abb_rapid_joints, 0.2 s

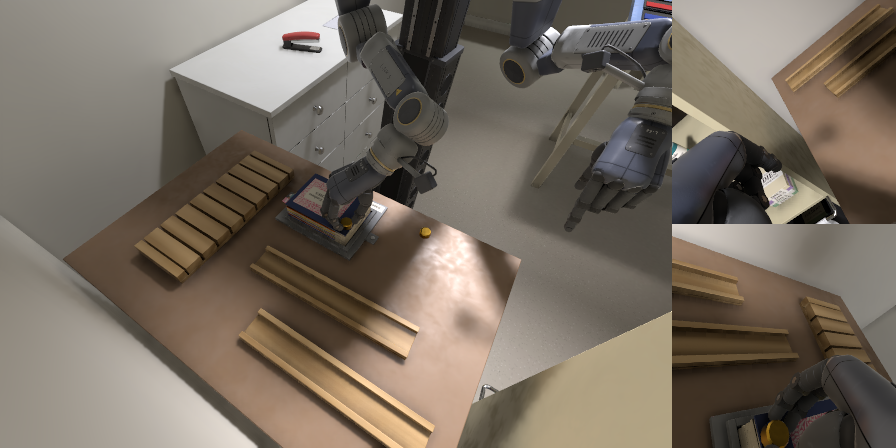R joints -69 41 19 45 -52 -86 95, 420 152 69, 4 -2 -100, 82 -58 4, 17, tips 15 30 124, 24 62 125, 6 62 125, -11 43 56, -22 42 51. L joints -30 -29 97 114 58 -88 -42, 229 471 190, 0 0 -100, -99 -11 0, 63, tips 15 7 124, 15 -99 126, 6 -44 74, -10 -40 66, -21 -39 59. Torso joints 752. Base. Camera 742 383 571, -48 -38 -79, -63 77 1
T_ROB_R: MoveAbsJ [-69.2,40.6,19.2,45.1,-51.8,-85.8,94.6], vmax, fine, tool0;
T_ROB_R: g_MoveTo 17.1;
T_ROB_R: Set_thumb [14.8,29.8,124.2];
T_ROB_R: Set_index [23.7,62.4,124.7];
T_ROB_R: Set_middle [6.2,61.5,124.8];
T_ROB_R: Set_ring [-10.5,42.5,56.0];
T_ROB_R: Set_little [-22.1,42.0,51.1];
T_ROB_L: MoveAbsJ [-30.3,-28.8,96.9,114.1,58.0,-87.6,-42.0], vmax, fine, tool0;
T_ROB_L: g_MoveTo 62.8;
T_ROB_L: Set_thumb [15.2,6.5,124.4];
T_ROB_L: Set_index [14.8,-99.1,125.8];
T_ROB_L: Set_middle [6.2,-43.5,73.9];
T_ROB_L: Set_ring [-9.5,-40.0,65.9];
T_ROB_L: Set_little [-21.4,-39.1,59.3];
Set_torso [752.5];
Set_base [0.0,0.0,0.0];

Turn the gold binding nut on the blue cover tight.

T_ROB_R: MoveAbsJ [-67.8,46.5,20.6,36.0,-53.4,-90.2,105.2], vmax, fine, tool0;
T_ROB_R: g_MoveTo 3.4;
T_ROB_R: Set_thumb [15.8,31.8,124.2];
T_ROB_R: Set_index [23.7,61.4,124.7];
T_ROB_R: Set_middle [6.2,60.5,124.8];
T_ROB_R: Set_ring [-10.7,42.7,55.7];
T_ROB_R: Set_little [-21.4,41.2,50.8];
T_ROB_L: MoveAbsJ [-30.1,-28.7,96.8,114.4,58.0,-87.7,-42.0], vmax, fine, tool0;
T_ROB_L: g_MoveTo 62.9;
T_ROB_L: Set_thumb [15.3,6.4,124.4];
T_ROB_L: Set_index [14.8,-100.1,125.8];
T_ROB_L: Set_middle [6.2,-43.5,74.0];
T_ROB_L: Set_ring [-9.6,-40.5,65.4];
T_ROB_L: Set_little [-21.6,-38.9,59.1];
